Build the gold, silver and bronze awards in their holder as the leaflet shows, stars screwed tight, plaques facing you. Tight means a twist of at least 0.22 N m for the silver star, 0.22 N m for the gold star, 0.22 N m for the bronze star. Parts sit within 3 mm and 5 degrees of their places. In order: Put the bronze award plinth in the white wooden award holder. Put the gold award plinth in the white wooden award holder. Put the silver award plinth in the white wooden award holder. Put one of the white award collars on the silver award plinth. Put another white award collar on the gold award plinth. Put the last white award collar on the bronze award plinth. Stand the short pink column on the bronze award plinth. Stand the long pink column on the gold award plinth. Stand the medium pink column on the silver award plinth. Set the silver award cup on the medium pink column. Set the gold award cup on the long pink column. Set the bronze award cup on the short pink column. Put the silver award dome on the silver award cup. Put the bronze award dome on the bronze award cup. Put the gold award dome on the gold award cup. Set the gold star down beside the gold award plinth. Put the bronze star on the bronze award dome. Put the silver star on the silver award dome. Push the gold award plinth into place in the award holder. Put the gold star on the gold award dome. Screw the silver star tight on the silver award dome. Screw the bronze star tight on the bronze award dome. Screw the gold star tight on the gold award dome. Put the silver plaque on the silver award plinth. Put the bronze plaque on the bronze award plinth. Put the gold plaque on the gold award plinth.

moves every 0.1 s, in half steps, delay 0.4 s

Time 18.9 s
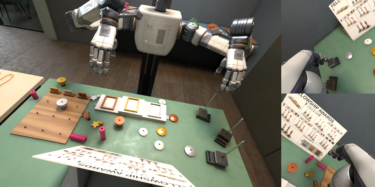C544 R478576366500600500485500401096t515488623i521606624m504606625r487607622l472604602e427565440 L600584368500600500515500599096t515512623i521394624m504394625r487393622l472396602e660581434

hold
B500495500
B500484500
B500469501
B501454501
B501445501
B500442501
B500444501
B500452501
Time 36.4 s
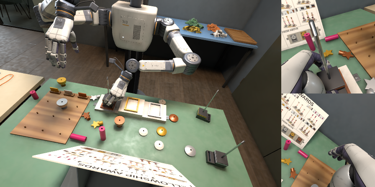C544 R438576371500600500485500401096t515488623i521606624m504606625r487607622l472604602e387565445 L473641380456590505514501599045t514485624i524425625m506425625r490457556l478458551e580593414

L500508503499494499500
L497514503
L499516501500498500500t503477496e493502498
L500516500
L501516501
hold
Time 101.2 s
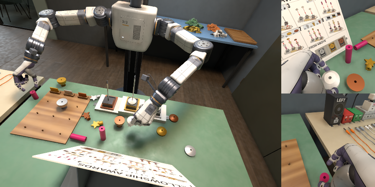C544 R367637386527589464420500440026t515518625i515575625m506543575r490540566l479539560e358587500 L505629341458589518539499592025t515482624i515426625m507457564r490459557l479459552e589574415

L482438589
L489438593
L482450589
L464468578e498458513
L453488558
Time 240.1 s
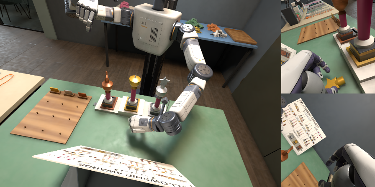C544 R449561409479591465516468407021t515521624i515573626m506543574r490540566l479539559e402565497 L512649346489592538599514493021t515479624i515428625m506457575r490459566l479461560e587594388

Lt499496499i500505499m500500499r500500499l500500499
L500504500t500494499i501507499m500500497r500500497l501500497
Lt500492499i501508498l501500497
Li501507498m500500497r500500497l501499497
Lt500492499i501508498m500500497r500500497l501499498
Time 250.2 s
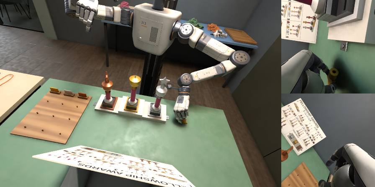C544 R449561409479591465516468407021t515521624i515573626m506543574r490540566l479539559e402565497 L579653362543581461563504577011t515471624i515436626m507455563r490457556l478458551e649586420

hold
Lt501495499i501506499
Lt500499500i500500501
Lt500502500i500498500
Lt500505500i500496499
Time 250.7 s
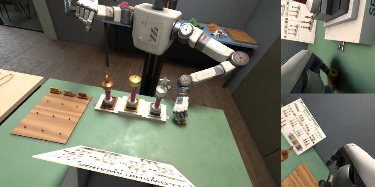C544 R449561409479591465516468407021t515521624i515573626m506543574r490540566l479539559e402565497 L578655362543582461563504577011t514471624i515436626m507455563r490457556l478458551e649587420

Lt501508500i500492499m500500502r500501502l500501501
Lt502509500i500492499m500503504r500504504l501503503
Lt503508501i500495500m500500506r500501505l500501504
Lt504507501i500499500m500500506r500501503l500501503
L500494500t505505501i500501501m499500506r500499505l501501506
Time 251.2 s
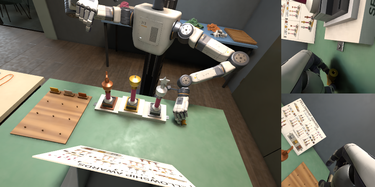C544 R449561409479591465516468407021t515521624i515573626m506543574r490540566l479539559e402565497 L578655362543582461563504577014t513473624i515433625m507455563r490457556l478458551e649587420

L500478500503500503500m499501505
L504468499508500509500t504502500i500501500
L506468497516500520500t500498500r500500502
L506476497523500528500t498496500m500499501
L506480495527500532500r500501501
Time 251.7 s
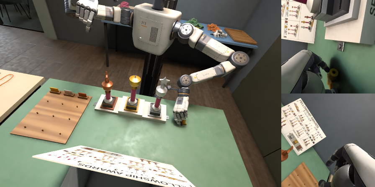C544 R449561409479591465516468407021t515521624i515573626m506543574r490540566l479539559e402565497 L578655362543582461563504577026t515482624i515427626m506457572r490459563l479461557e649587420

L506486495527500532500r500501501
L506488495526500533500
L506488495526500533500
L506488495527500532500
L506488495527500532500
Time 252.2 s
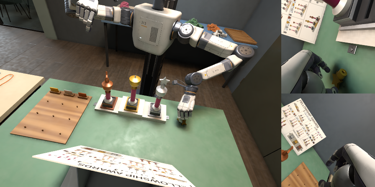C544 R449561409479591465516468407021t515521624i515573626m506543574r490540566l479539559e402565497 L579649362527593476563502578023t515479625i515427625m506457574r490459566l479461559e653579425

L506490495527500532500
L506490495527500532500
L507490496527500532500
L507492496527500532500
L504492496527500532500
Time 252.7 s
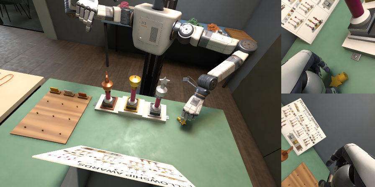C544 R449561409479591465516468407021t515521624i515573626m506543574r490540566l479539559e402565497 L579646361501600497562502578023t515479625i515427625m506456574r490460566l479461559e656573429

L504492496527500532500
L504492496526500533500
L504498496522500529500
L502506496516500520500
L500510500511500512500
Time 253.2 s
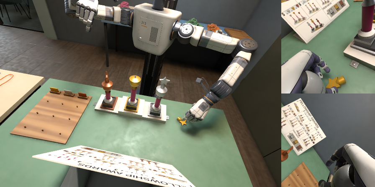C544 R449561409479591465516468407021t515521624i515573626m506543574r490540566l479539559e402565497 L580644361475595520562500578023t515479625i515427625m506456574r490460566l479461559e657572430

L500508500
hold
hold
hold
L499512501
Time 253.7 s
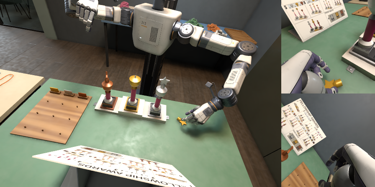C544 R449561409479591465516468407021t515521624i515573626m506543574r490540566l479539559e402565497 L580644361458585533562500579023t515479625i515427625m506456574r490460566l479461559e655575428

L497528500500502500500
L497544500500504500500
L499548499499504499500i500501500
L501544499499504499500t500495499i500505499r500500499
L500532500t500496500i500504500r499500500
L500518500t500496499i500504499r500500499
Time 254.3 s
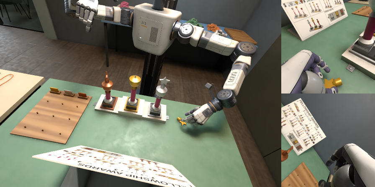C544 R449561409479591465516468407021t515521624i515573626m506543574r490540566l479539559e402565497 L580647361459585533562500578023t515479625i515427625m506456574r490460566l479461559e655576427

Lt500499500i500501500r500500501
Lt499497500i500503500r501500500
Lt500493499i501506499m500500497r500500498l500499498
Lt500489498i501510498r500500497l501500497
L499502499t500489498i501509498m500500497r500500497l501500497
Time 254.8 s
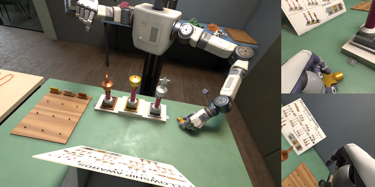C544 R449561409479591465516468407021t515521624i515573626m506543574r490540566l479539559e402565497 L580655361460585534564500577017t516476624i515431625m506456574r490460566l479461559e653579425

L499486499t499491498i501508498m500500497r500500497l501500497
L499464499499502501500t499491498i501508498m500500497r500500497
L500436500489510503500t499495499i500505499m500500497r500500497l500500498
L500416503479518506500t500498500i500503500m500500497r500500497l500499498
L497408506471522508500t501497499r500499498
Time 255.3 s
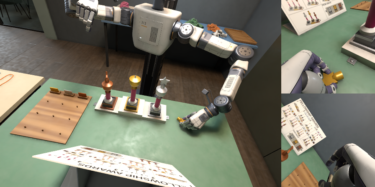C544 R449561409479591465516468407021t515521624i515573626m506543574r490540566l479539559e402565497 L580655361460585534564500577011t517471624i516435624m506456571r490460563l479461557e653579425

L495412510470524509500t501495499i500505499m500499498l500499499
L493418513469526508500t501494498i500506498r499499499l500499499
L488424517469528508500t501493498i501507498m500499498r499499498e513482523
L484430521469528508500t501492498i501508498l500499499e512492522
L479434525470526509500t501490498i501508498m500500498r500499498l500499499e511492523
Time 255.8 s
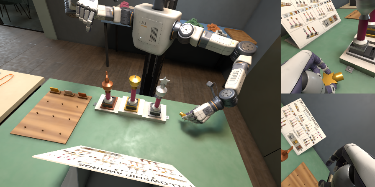C544 R449561409479591465516468407021t515521624i515573626m506543574r490540566l479539559e402565497 L579641361460587528571510570011t515472624i516435625m506456566r490460559l479460553e656574428

L475440529470526509500r500499499
L472446535470526509500t501490498i502510498r500499499
L469450537470526509500r500499499
L466454540470526509500
L463458543469526510500
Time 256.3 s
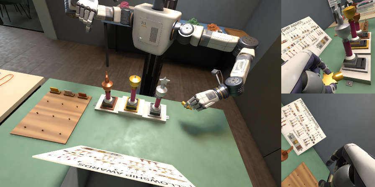C544 R449561409479591465516468407021t515521624i515573626m506543574r490540566l479539559e402565497 L576623364459590513583531547011t516471624i515436625m506455564r490458557l478459552e659569434

L462464544469526508500
L462466544469526508500
L458464543470528509500
L457464536469528510500
L457466530470526509500
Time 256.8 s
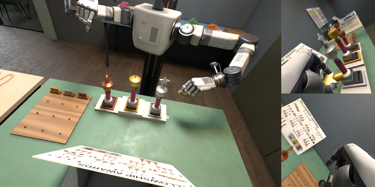C544 R449561409479591465516468407021t515521624i515573626m506543574r490540566l479539559e402565497 L568611373454589499587546518011t516471624i516436625m506455563r490457556l478458551e661567439

L457466524470526509500
L456466520469526508500
L456466514469526508500
L454466510469526508500
L453466503470526509500
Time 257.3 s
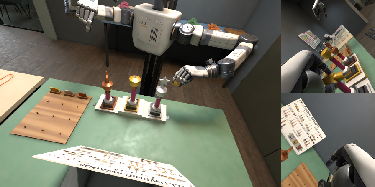C544 R449561409479591465516468407021t515521624i515573626m506543574r490540566l479539559e402565497 L558602382446583487584552486011t516471624i516436625m506455563r490457556l478458551e661568439

L453466497470526509500
L452468490470526509500
L451466486467526509500
L450466482467526509500
L450466479467526509500
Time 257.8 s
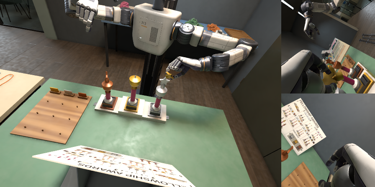C544 R449561409479591465516468407021t515521624i515573626m506543574r490540566l479539559e402565497 L547593385437575479574549455011t516471624i516436625m506455563r490457556l478458551e657571432

L450466476469526508500
L450468476469526508500
L448470474469526508500
L445478477469526508500
L443488477469524508500
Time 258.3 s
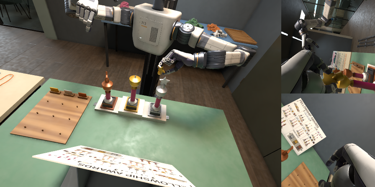C544 R449561409479591465516468407021t515521624i515573626m506543574r490540566l479539559e402565497 L535585381427564475558539428011t516471624i516436625m506455563r490457556l478458551e648576418

L438500478470524509500
L434514480470524509500e428512453
L431522482471524508500e430510458
L444524487476520506500t502493498i500506498
L458520490482514504500t502496499i500503499m500500501r500500501
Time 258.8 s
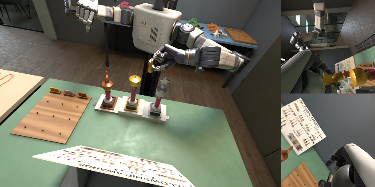C544 R449561409479591465516468407021t515521624i515573626m506543574r490540566l479539559e402565497 L522578376418552477538520410011t516471624i516436625m506455563r490457556l478458551e634580404

L479512495t501496499m500500502r500501502l500501501
Lm500500503l501501502
Lr500501502
L501500501500500500500
L500500500t499497500i500505499l500500501
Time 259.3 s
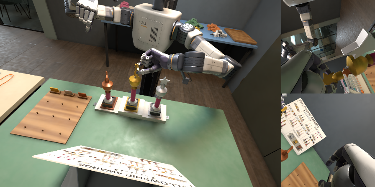C544 R449561409479591466516468406021t515521624i515573626m506543574r490540566l479539559e402565497 L507583372411543482520502402011t518471624i515435625m506455563r490457556l478458551e619583395

L501500504498500504500
L503502511497500508500
L505506517495500513500t499495499i501505499m500501501
L507506519495500515500
L505506514497500511500
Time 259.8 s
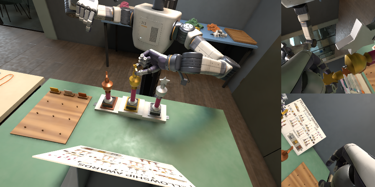C544 R449561409479591465516468407021t515521624i515573626m506543574r490540566l479539559e402565497 L506583372411542483519500402011t518471624i515435625m506455566r490459559l479459553e618583394

L503508509498500507500
L500510503t500494499i500506499
L500512500t500493498i500507498m500499500
L499512499t500492498i501508498m500499499r500499499l500500499
L500512500t500491497i501510497m500499498r500499498l500499498
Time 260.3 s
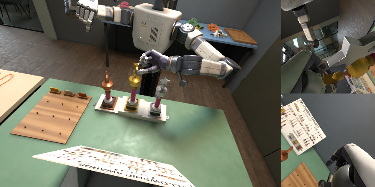C544 R449561409479591465516468407021t515521624i515573626m506543574r490540566l479539559e402565497 L507584375408534481520499402011t516472625i516435625m506456567r490459559l478459554e622586397

L500510500t501490497i502511497m500499498
Lt502489497i502512496m500500498r500499498
L500508497t504489498i502512497m500500498l500500499
hold
hold
